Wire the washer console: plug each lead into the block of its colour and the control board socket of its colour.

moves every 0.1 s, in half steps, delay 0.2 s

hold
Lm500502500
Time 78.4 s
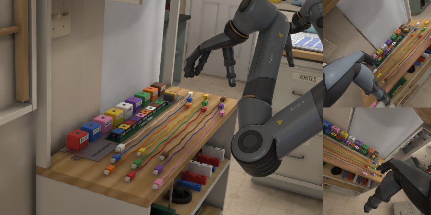C519 R601584635501600500421501561096t517487622i529606624m506607625r482607621e679603628 L541580558500600500580501440096t517513622i529394623m506393625r482393621e560597480

Lm500519499r501511501
Lm500544486r504542495
Li500501500m500555464r505563468
Lm500541458r504551450
Lm500518470r501523457
hold
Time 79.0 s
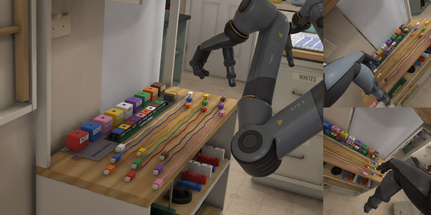C519 R601584635501600500421501561096t517487622i529606624m506607625r482607621e679603628 L541580558499600500580501440073t517513622i529395624m506452592r487457591e560597480

Lm500501494r500501493
Lm500500495r500499495
Rm500498500
Rm500481499r501490501
Rm500456486r504458495
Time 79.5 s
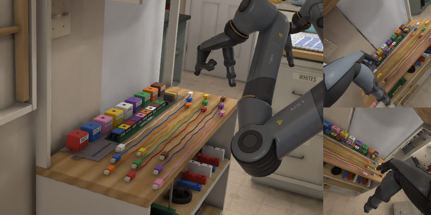C519 R601584635501600500421501561096t517487622i529606624m506607625r482607621e679603628 L541580558499600500580501440071t517513622i529395624m506456576r487460568e560597480

Ri500499500m500445464r505437468
Rm500459458r503449449
Rm500482470r501478455
Rr500497477
Rm500498494r500500492
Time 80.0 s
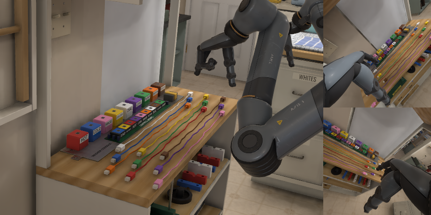C519 R601584635501600500421501561071t517487622i529605624m506546586r487540581e679603628 L541580558499600500580501440071t517513622i529395624m506456575r487459567e560597480

Rm500500495r500500497
R500504500 L500504500
R500514500e500514500 L500514500e500514500
R500526500e497528501 L500526500e499528502
R500538500e500540500 L500538500e500540500
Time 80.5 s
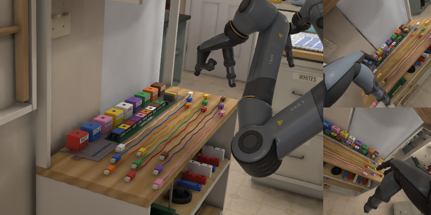C519 R601585635501600500421501561071t517487622i529605624m506544575r487540567e679603628 L541581558499600501580501440071t517513622i529395624m506456575r487459567e560597480

R500548500e505544498 L500548500e504544495
R500552500e508546496 L500552500e505546493
R500546500e504542499 L501546498e501544496
R500540500e500542500 L500540500e500542500
R500540500e500542500 L500540500e500540500
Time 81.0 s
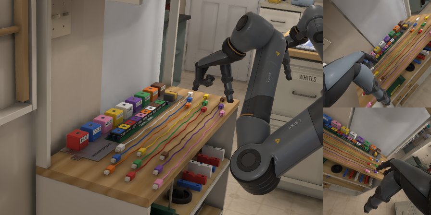C519 R601596635501600500421501561071t517487622i529605624m506544575r487540567e680613628 L541593558499600500580501440071t517513622i529395624m506456575r487459567e561607479

R500540500e500542500 L500542500e500540500
R501542498e500542500 L502542501e500542500
R501540498e497542501 L502538501e499540502
R500540500e500542500 L500540500e499542502
R500540500e500540500 L500540500e500542500
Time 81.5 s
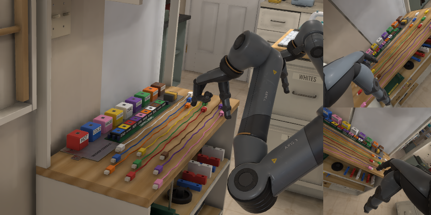C519 R601608635501600500421501561071t517487622i529605624m506544575r487540567e680624628 L541604558499600500580501440071t517513622i529395624m506456575r487459567e561619479

R500540500e500540500 L500540500e500540500
R500540500e500540500 L500538500e500540500
R500534500e497538503 L500536500e497538503
R500524500e489534507 L500526500e493534508
R500512500e490520503 Le495518507
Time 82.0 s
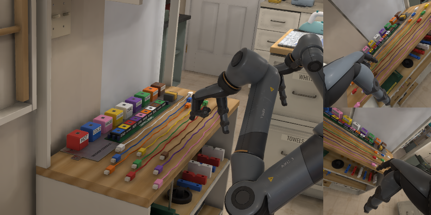C519 R601619635501600500421501561071t517487622i529605624m506544575r487540567e680635628 L541615558499600500580501440071t517513622i529395624m506456575r487459567e561630479

Re497506501
hold
hold
L500502500
R500498500 L500500500
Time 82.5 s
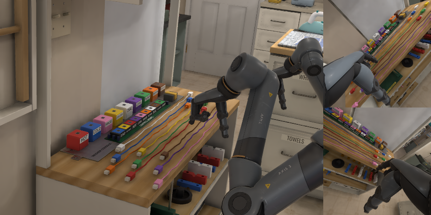C519 R601621635501600500421501561071t517487622i529605624m506544575r487540567e679640629 L541617558499600500580501440071t517513622i529395624m506456575r487459567e560634480

R502476501e505470529 L500484500e482476492
R502448501e511432561 L500462500e463448485
R502436501e509418567 L501454498e458440485
R500440500e505428553 L501458498e467448491
R500462500e503454529 L498474499e480468495
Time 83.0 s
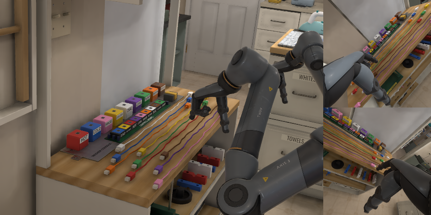C519 R601613635501600500421501561071t517487622i529605624m506544575r487540567e680633635 L541612558499600501580501440071t517513622i529395624m506456575r487459567e556629479

L498490499
hold
hold
hold
B500500493
B500500478
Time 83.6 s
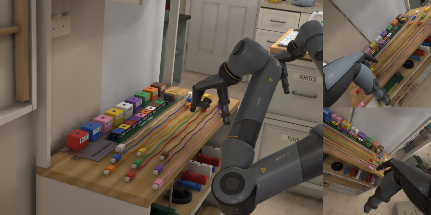C519 R601607635501600500421501561071t517487622i529605624m506544575r487540567e680623642 L541607558499600501580501440071t517513622i529395624m506456575r487459567e551622477

R502500501 L501500503 B500500458
B500500443
R505500504 B500500435
L502498501 B500500435
B500500440
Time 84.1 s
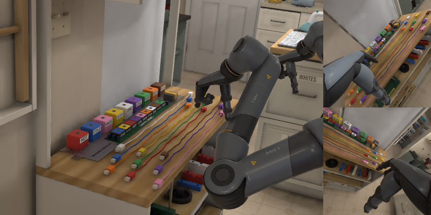C519 R613607641501600500427501569071t517487622i529605624m506544575r487540567e693623640 L545607570500600501573501432071t517513622i529395624m506456575r487459567e547622489

L500500500 B500500452
B500500468
R496500499 L499500497 B501500486
L496500494 B507500498
B519500503
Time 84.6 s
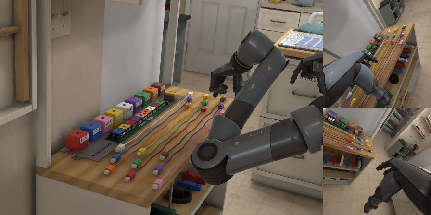C519 R639607649500600499443501582071t517487622i529605624m506544575r487540567e716623631 L558607594499600501558501418071t517513622i529395624m506456575r487459567e543621514

L497502503 B534500502
B547500501
B555500501
B559500501
B559500501
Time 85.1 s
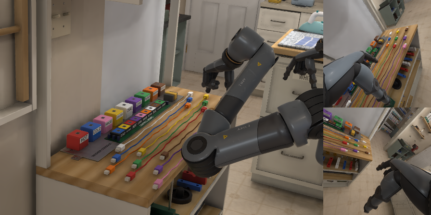C519 R631607659500600500443500582071t517487622i529605624m506544575r487540567e708623642 L550607603499600501558501418071t517513622i529395624m506456575r487460567e535622524

B554500500
B545500500
B533500500
B519500500
B506500502
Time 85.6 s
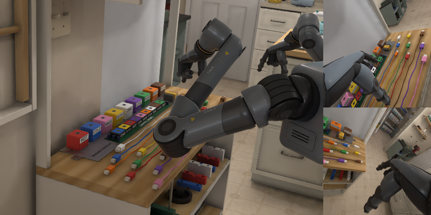C519 R613607684501600499442501582071t517487622i529605624m506544575r487540567e691623666 L532607628500600500558500419071t517513622i529395624m506456575r487460567e518622548

B500500510
B499500524
R496500499 B500500538
L494504500 B500500550
L497502497 B500500559
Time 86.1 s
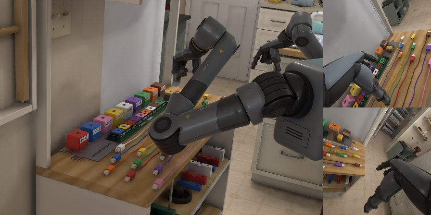C519 R607607686500600500440500580071t517487622i529605624m506544575r487540567e685623672 L528607628499600501560501420071t517513622i529395624m506456575r487460567e516622548

L501498496500498500500 B500500566
R501498498 B500500572
R498500499 L498500499 B500500576
B500500578
B500500577
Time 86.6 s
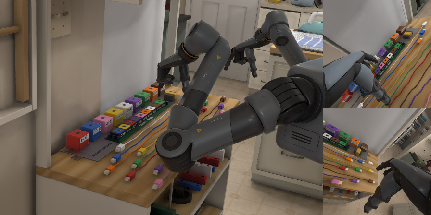C519 R580607677501600500424501565071t517487622i529605624m506544575r487540567e659623680 L516607602499600500577501436071t517513622i529395624m506456575r487460567e522622522

B500500574
B500500569
L502500501 B500500561
B500500552
R502500501 L501500503 B500500541
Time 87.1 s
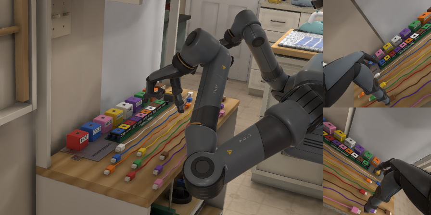C519 R550607657501600500409501541071t517487622i529605624m506544575r487540567e625622682 L509607567499600500592501460071t517513622i529395624m506456575r487460567e537622492

B500500528
R503500503 B500500515
L501498504500502500500
R501500503
hold
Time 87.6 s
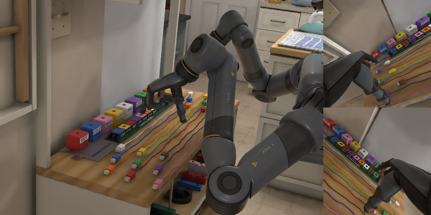C519 R537607644501600500404501528071t517487622i529605624m506544575r487540567e609623679 L510607550499600500596501473071t517513622i529395624m506456575r487460567e548622479

hold
hold
R465498496517484512500t500505501i499490501e515468524 L474498525493518519500t500495501i499510501e496466475
R430498495537466528500t500510502i499485502e519452532 L447498549486536540500t500490502i499515502e492450470
R411498494553452536500t500511501i499485501e512470521 L428498562479548554500t500489501i499515501e492468487
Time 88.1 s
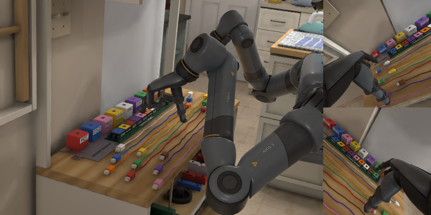C519 R537607644500600501404499527070t517487622i529604624m506544575r487540567e610620681 L509607551498600500596502471070t517513622i529396624m506456575r487460567e547619477

R406498495563444537500t500512500i499487500e509486510 L422496566474556563500t500488500i499513500e494486498
R412496497572440536500t500512500i499489500e515484512 L425494563467560569500t500488500i499511500
R423496496577440535500t500513500i499489500 L434494555463558570500t500487500i499512500
R437494493579442534500t500514500i499488500 L443492548459556570500t500486500i499512500
R448496492580442532500t500511500i500493500 L451492544456556571500t500489500i500507500
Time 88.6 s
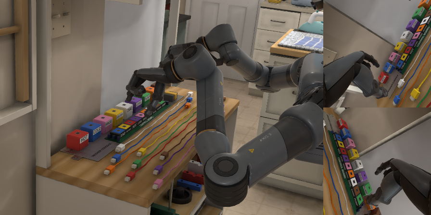C519 R514606644465585539407472478043t517504623i527583625m506544575r487540567e612614685 L490605566450586490566530431044t517496623i527417625m506456575r487460567e545613475

R457496489581442528500t500509500i500494500 L458492541454556571500t500491500i500506500
R468498489580442526500t500499500i500498500 L467494535454556571500t500501500i500502500
R477498488581442524500t501509498i499485496m500500498r500500499 L475496529452556570500t501491498i499515496m500500498r500500499
R485500488583442525500t499500500i500499500m500500499r500500499 L483502524448556569500t499500500i500501500m500500499r500501500
R494504487583442523500t499504500m500500501r500500501 L493506521447558566500t499496500m500500501
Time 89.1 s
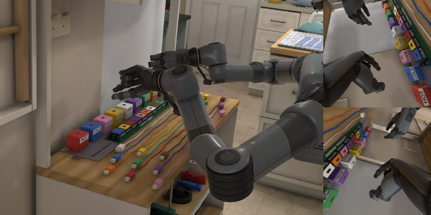C519 R499602642421532552442491419023t517518624i526571625m506544575r487540567e619607689 L476601578406534501505516401023t517482624i526429625m506456575r487460567e546607470

R501508490583442518500t500511498i499493498m500500499r500500499 L499510515446558564500t500489498i499506498m500500499r500500499
R507510492581444516500t500502500i500502500m500500501r500500501 L506512508447556562500t500498500i500498500m500500501r500499500
R510512495578448513500 L509514505448556558500
R513512500577450510500m500500501e498394495 L512516502447554554500m500500501r500500501
R514512507578450508500e495410490 L511516498446554551500i500497501e491418507
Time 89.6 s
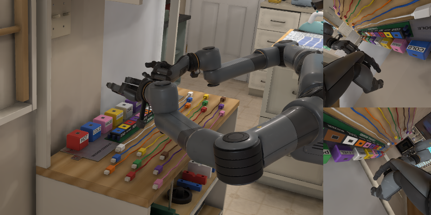C519 R497602637401489510486551415009t517527622i525563623m506544574r487540566e626588693 L475600585412487546463457417010t517473622i525437623m506456574r487460566e548593464

R517516517580450507500 L513514494444554552500
R517514523583448506500 L513512492441556554500
R519510530586446503500 L512506491438558555500
R518506538587448501500 L508502490437558552500
R516502546587448499500 L505498487435558552500
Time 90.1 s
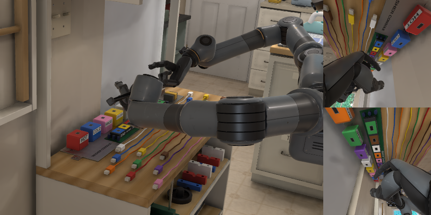C519 R502605638411493455507595471017t517523623i526570625m506544575r487540567e625568691 L480605586455488588470409472018t517477623i526430625m506456575r487460567e546574467

R516498552588448497500 L502496484433558551500
R519496560587450492500 L500494483430558548500e483444549
R524496565587452488500 L498492480429556545500
R526496572586452484500e482472490 L496496480428556543500
R529498576586454479500e483472488 L495502477425556539500
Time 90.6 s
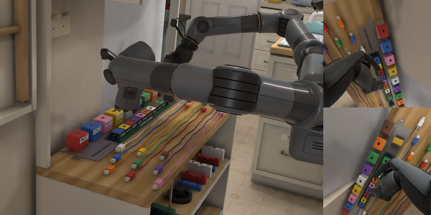C519 R508608650441543431502585552017t517523623i526570625m506544575r487540567e622561689 L483607582502536593520409535018t517477623i526430625m506456575r487460567e542561476

R534506578584456472500 L497508478422556534500
R539514577583456468500 L499516478420556529500
R541518576580456464500 L502524484417556526500
R544522575578456459500 L503530486416554522500e491466586
R545526571575456454500 L505530491415554519500
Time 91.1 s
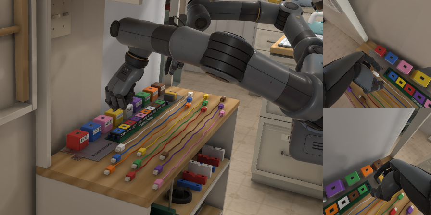C519 R520612674485596476477521595017t517523623i526570625m506544575r487540567e619555687 L482611573516593533575467558018t517477623i526430625m506456575r487460567e538548496

R543526564572454451500 L506530496416554517500
R542524555570454450500 L508528503416552515500
R539520547567456449500 L510522508417548513500
R532514535556462454500e497492497 L511516512426542510500
R526510524545468463500e498490495 L510510514442532509500
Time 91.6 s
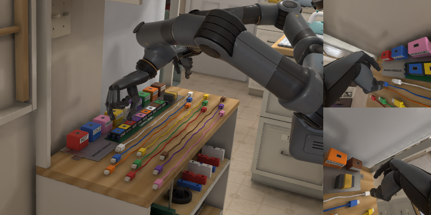C519 R532618693520591537443481580017t517523623i526570625m506544575r487540567e618554686 L482617568499592460596512525018t517477623i526430625m506456575r487460567e537543515

R515504512529480476500 L507504509463520508500
R507500505514492490500 L505502504484510503500
R500500500503498497500
R499500497
hold
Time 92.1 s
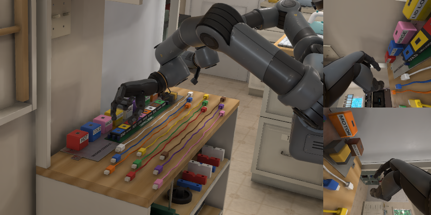C519 R539619701529564571420476555017t517523623i526570625m506544575r487540567e618553686 L484619569478564426597524492018t517477623i526430625m506456575r487460567e539543531

hold
R500502500 L500502500
R500512500e502512501 L500512500e502510505
R500528500e502528501 L500528500e503526503
R500542500e500540500 L500542500e501540503
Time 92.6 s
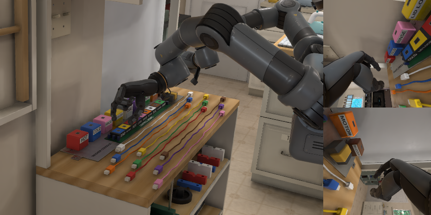C519 R539619700529564571420476555017t517523623i526570625m506544575r487540567e617553686 L484619569478564427597523492018t517477623i526430625m506456575r487460567e539543531

R500546500e500542500 L500546500e499544502
R500544500e500542500 L500544500e499544502
R500532500e504540499 L502532501e503538499
R500514500 L502514501
hold
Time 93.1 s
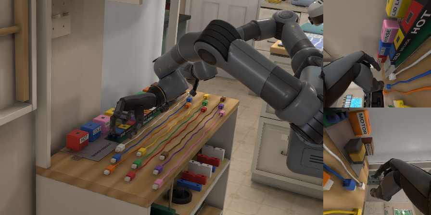C519 R538631700529564571420477555017t517523623i526570625m506544575r487540567e617563686 L483631569478564426597523492018t517477623i526430625m506456575r487460567e539553532

hold
hold
R500502500
R502504501t500502500i500499500 L500504500t500498501i500503500
R506516502t500505500i499496500 L503516497500510500500t500495501i499506500
